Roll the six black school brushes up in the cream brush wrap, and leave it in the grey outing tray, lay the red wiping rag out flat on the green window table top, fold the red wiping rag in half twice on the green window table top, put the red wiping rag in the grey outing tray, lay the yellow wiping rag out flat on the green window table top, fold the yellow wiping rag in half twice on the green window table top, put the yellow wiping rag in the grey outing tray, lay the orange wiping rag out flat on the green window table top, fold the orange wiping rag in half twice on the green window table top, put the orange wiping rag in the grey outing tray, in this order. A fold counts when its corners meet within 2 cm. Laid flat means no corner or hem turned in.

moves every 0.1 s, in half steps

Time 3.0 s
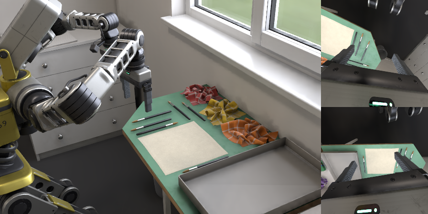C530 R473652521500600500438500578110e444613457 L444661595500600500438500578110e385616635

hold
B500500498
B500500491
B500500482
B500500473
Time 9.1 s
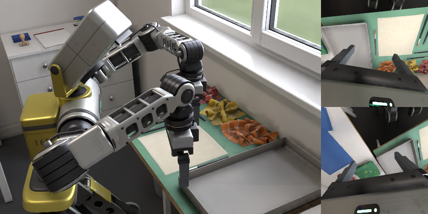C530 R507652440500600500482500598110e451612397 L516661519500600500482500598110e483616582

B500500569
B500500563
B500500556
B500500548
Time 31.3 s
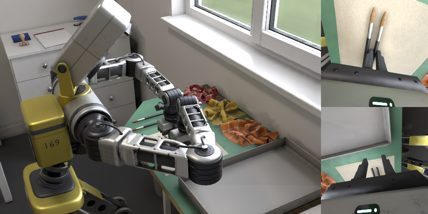C530 R513704511500600500410500456040e520649439 L501718551500600500590500544010e461657611

hold
L500500500
hold
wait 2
L500492500
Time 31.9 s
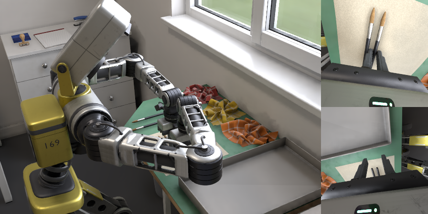C530 R513704511500600500410500456040e520649439 L501718551500600500590500544014e461657611

L497482501
L496476505500496500500
L496476507500492500500
L494474511500480500500
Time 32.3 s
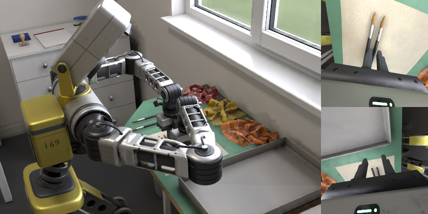C530 R513704511500600500410500456040e520649439 L500713552500600500588500548014e461655612

L492472516500470500500
L488472521500464500500
L485474525500462500503
L481478530500462500500
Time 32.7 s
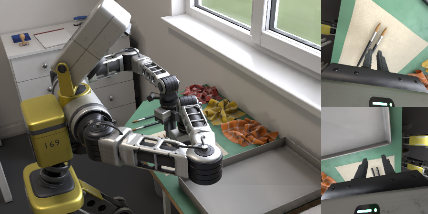C530 R513704511500600500410500456040e520649439 L497707557500600500572499570017e458652616

L480482533500462500503
L480484535500462500500
L478486539499464502500e468488533
L476490540499464502500
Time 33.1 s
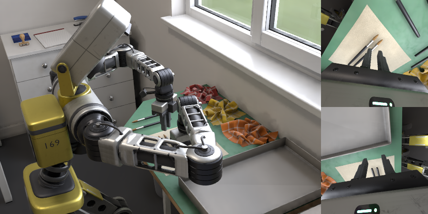C530 R513704511500600500410500456040e520649439 L493704565500600500550500587018e452650622

L475494542500464500503
L475496542500462500500
L474500544500462500500
L474504544500464500500
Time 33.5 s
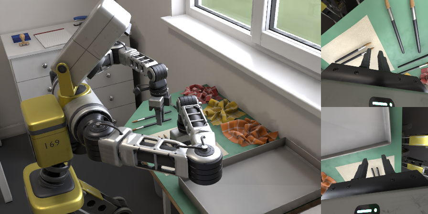C530 R513704511500600500410500456040e520649439 L487703574501600500524500597021e443650629

L475506542500464500500
L476510540499462502500
L476514538499462502500
L479518537502464501500
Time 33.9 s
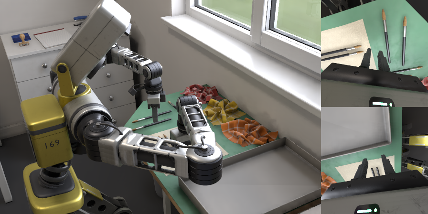C530 R513704511500600500410500456040e520649439 L482706582500600500497500600021e434651635

L480520535502464501500
L483522532500462500500
L485524526500462500500e471504511
L487526521500464500500
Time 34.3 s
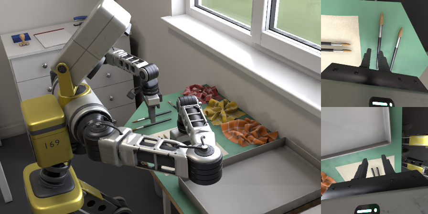C530 R513704511500600500410500456040e520649439 L478711588500600500470500595021e426653638

L490526518500466500500
L493528514500476500500
L495526509500486500500
L496524505
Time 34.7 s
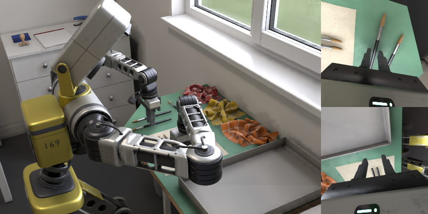C530 R513704511500600500410500456040e520649439 L477716591500600500455500589021e423656639

L499520502
L500512500
L500504500
hold
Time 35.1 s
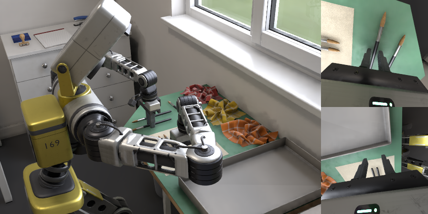C530 R513704511500600500410500456040e520649439 L477718591500600500455500589021e423657639

L500500500500500500496
hold
L500500500500500500496
hold
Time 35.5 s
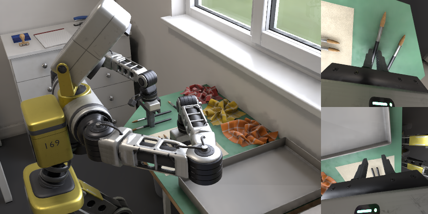C530 R513704511500600500410500456040e520649439 L477718591500600500455500589013e423657639

L500500500500500500497
hold
L500500500500500500497
hold
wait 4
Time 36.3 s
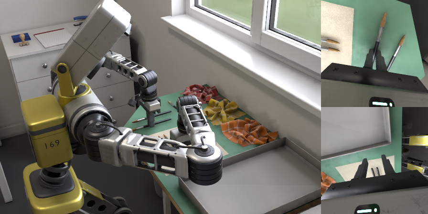C530 R513704511500600500410500456040e520649439 L477718591500600500455500589010e423657639

L500492500
L501482498500502500500
L503476497500508500500
L504476493500516500500
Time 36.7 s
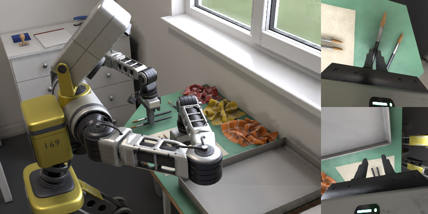C530 R513704511500600500410500456040e520649439 L477715591500600500459500591010e423656639

L506476487500526500500
L508474484500534500500
L510476478500538500500
L513478475500538500500
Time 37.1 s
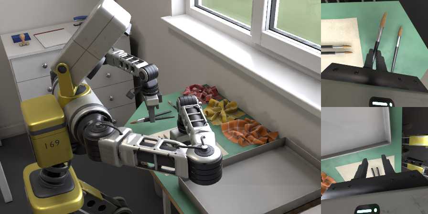C530 R513704511500600500410500456040e520649439 L479710587500600500482500598010e426654638

L516480472500538500500e534482486
L517480468500538500500e537486483
L517484463500538500500e541490480
L517488462500538500500
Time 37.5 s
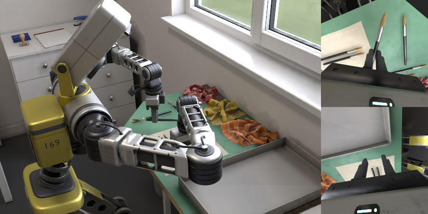C530 R513704511500600500410500456040e520649439 L482706580500600500511500599010e434651635

L520490460500536500500
L522492459500536500500
L523494457500538500500
L521496457500538500500
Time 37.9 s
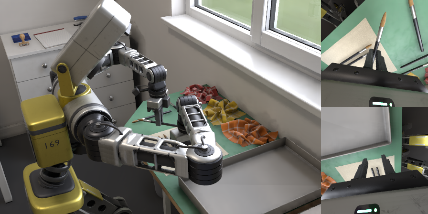C530 R513704511500600500410500456040e520649439 L487704571500600500538500593010e443650629

L521500458500538500500
L521502458498538499500
L521506458498538499500
L520508460500538500500
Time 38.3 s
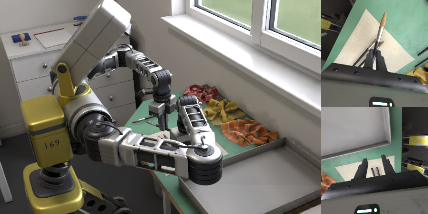C530 R513704511500600500410500456040e520649439 L492705562500600500562500578010e451651623

L519510462500538500500
L519512464501536498500
L517516468501536498500
L515518469500536500500
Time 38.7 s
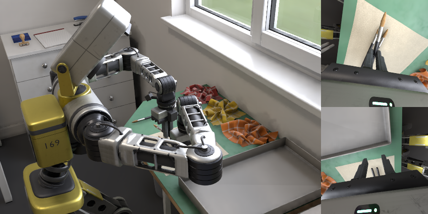C530 R513704511500600500410500456040e520649439 L495708555500600500581500559010e457652617

L513520475500534500500e518502479
L512522479500530500500
L510522484
L506522487498506499500
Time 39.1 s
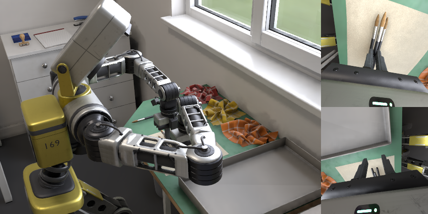C530 R513704511500600500410500456040e520649439 L498713550500600500590500544010e461654612

L503522492
L501518496
L501510498
L500504500
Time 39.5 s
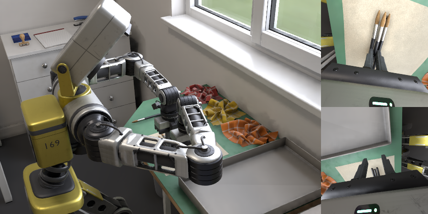C530 R513704511500600500410500456040e520649439 L498716550500600500590500544010e461656612

hold
L500500500500500500504
hold
hold
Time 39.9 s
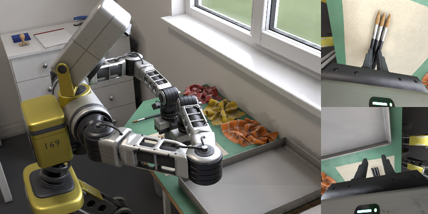C530 R513704511500600500410500456040e520649439 L498716550500600500590500544014e461656612

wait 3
L499490502
L499480504
L497472509500496500500
L495470513502492501500
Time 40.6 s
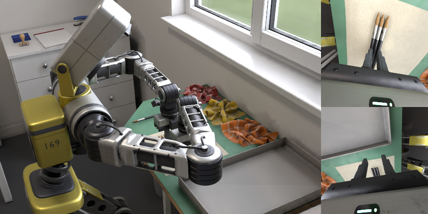C530 R513704511500600500410500456040e520649439 L498712550500600500590500544014e461654613

L493472521502480501500
L491474527500468500500
L488476534500462500500
L485478537500462500503
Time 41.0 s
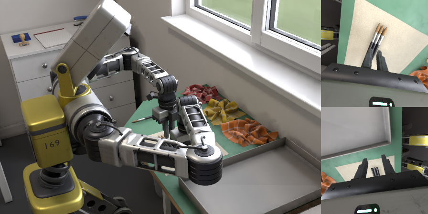C530 R513704511500600500410500456040e520649439 L496706556500600500579500562014e457652617

L483482543500464500500
L484484547500464500500
L483488551500462500500
L480490552500462500500e459490535
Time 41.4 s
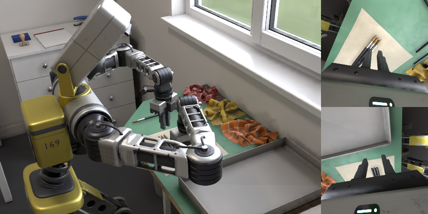C530 R513704511500600500410500456040e520649439 L492703566500600500559500581017e450650624

L479494554500462500500e454490537
L481496557500464500504
L481500557499464502500
L481502557499464502500
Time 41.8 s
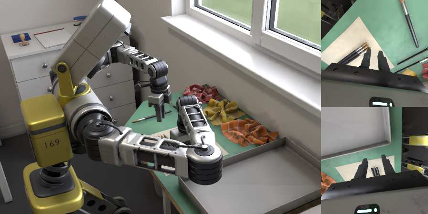C530 R513704511500600500410500456040e520649439 L488702578500600500535500594021e439649632

L479506556502462501500
L479508556502462501500
L481510557500462500500
L481514555500464500500
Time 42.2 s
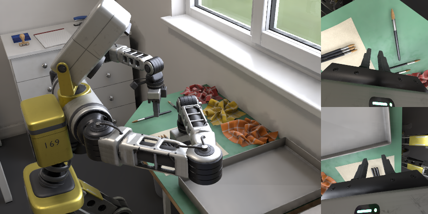C530 R513704511500600500410500456040e520649439 L483703590500600500507500600021e429650637

L481516550500464500500
L482518547500464500500
L485522544500462500500
L486524540500462500500
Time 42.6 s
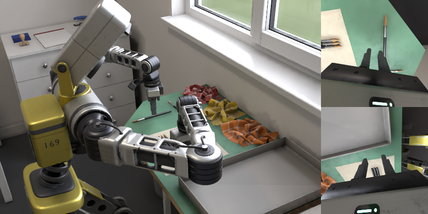C530 R513704511500600500410500456040e520648439 L479707600500600500480500598021e419652640

L488526534500462500500
L490528528502466501500e482500504
L493530521502476501500e484504503
L495528515500486500500e487510502
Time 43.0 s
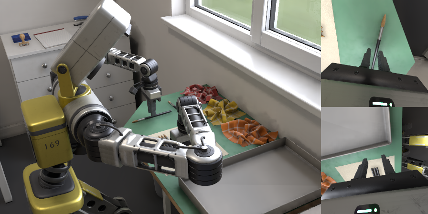C530 R513704511500600500410500456040e520649439 L477713606500600501457499590021e415654641

L496528511e491508501
L498526506
L501512503
L500504500
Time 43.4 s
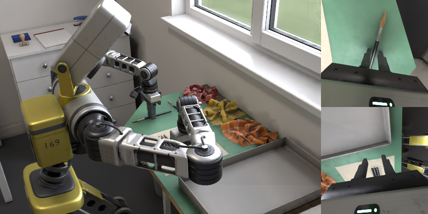C530 R513704511500600500410500456040e520649439 L477718608500600500455500589021e413655641

hold
L501500498500500500496
L500500500
L500500500500500500496
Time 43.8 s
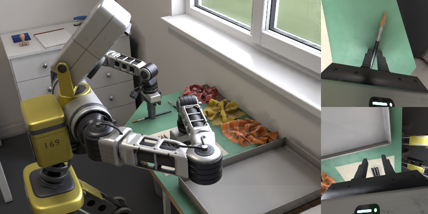C530 R513704511500600500410500456040e520649439 L477718607500600500455500589017e414655641

hold
L500500500500500500497
hold
L500500500500500500497
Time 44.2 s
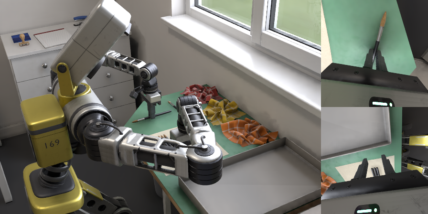C530 R513704511500600500410500456040e520649439 L477718607500600500455500589010e413655641

hold
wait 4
L501490498
L501480496500502500500
L503474491500508500500
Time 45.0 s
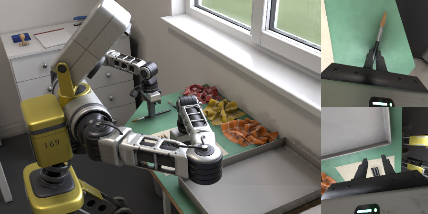C530 R513704511500600500410500456040e520649439 L477716607500600500455500589010e414655641

L505472487500516500500
L507472479500526500500
L509474473500534500500
L511476468500538500500
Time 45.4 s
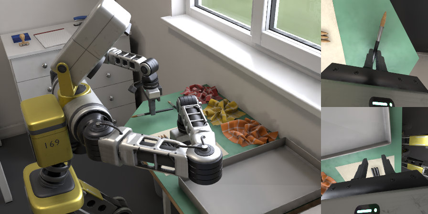C530 R513704511500600500410500456040e520649439 L478710603500600500472500596010e417653640

L513480462500538500500
L513482456500538500500
L514484454500538500500
L517486451500538500500
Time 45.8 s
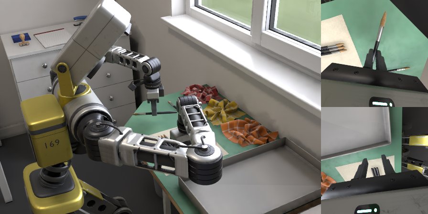C530 R513704511500600500410500456040e520649439 L481706594500600500500500600010e424652638

L517488449500538500500e546488484
L518492447500538500500
L518494447500538500500
L519496445500536500500
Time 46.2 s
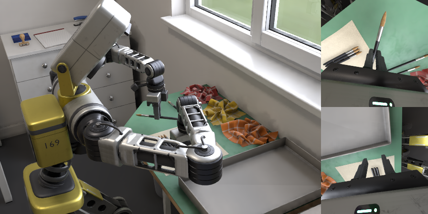C530 R513704511500600500410500456040e520649439 L485705583500600500528500596010e434650634

L517498444500536500500
L517500444500538500500
L519502445498538499500
L519504445498538499500
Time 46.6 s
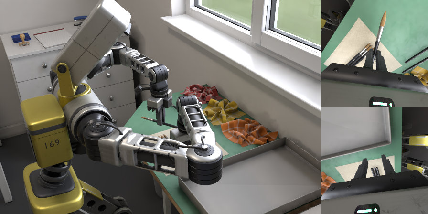C530 R513704511500600500410500456040e520649439 L489704571500600500553500585010e445651628

L518506447500538500500
L517508449500538500500
L516512453500536500500
L513514456500538500500
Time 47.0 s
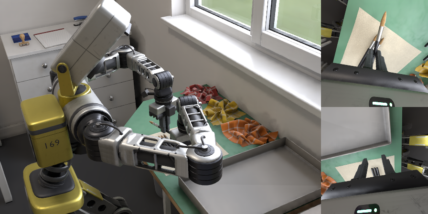C530 R513704511500600500410500456040e520649439 L493706560500600500574500567010e453652621

L512516458500538500500e530502468
L513518462500534500500e524504472
L511520468498528499500e522506472
L509522473498516499500
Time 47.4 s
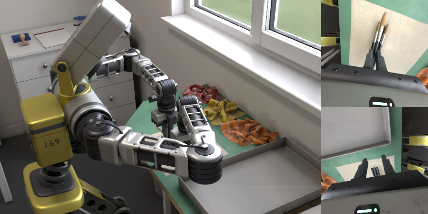C530 R513704511500600500410500456040e520648439 L495710552500600500589500546010e459653614

L507524479
R500498500 L505522487
L501522492
L501514498
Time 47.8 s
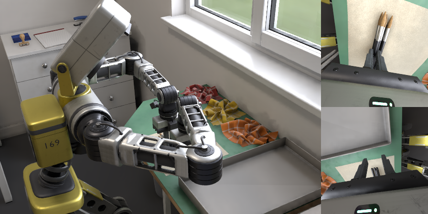C530 R513704511500600500410500456040e520649439 L496715549500600500590500544010e461656612

hold
hold
L500500500500500500504
hold
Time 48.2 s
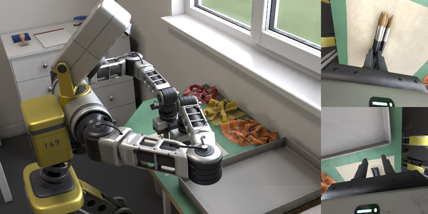C530 R513704511500600500410500456040e520649439 L496716549500600500590500544014e461656612

hold
hold
hold
hold
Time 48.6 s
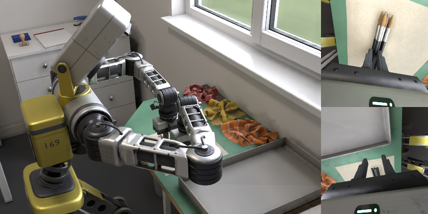C530 R513704511500600500410500456040e520649439 L496716549500600500590500544014e461656612

L501484504
L501468511
L502460524
L506460538
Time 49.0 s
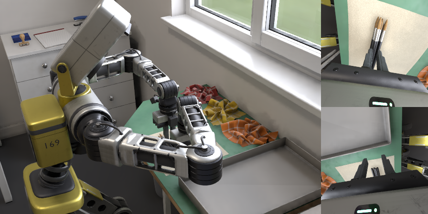C530 R513704511500600500410500456040e520649439 L497709552500600500590500544014e460653614

L508464551500498500500
L510470563502498501503
L510478571502498501500
L511482578
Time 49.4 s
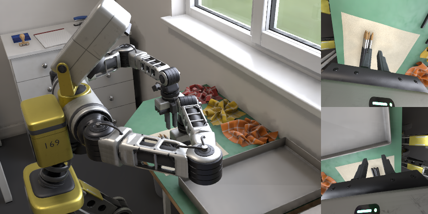C530 R513704511500600500410500456040e520649439 L499703566500600500589500545017e454650620

L513488585500498500500
L514492589500498500504
L513498593500498500500
L513502593e461496527
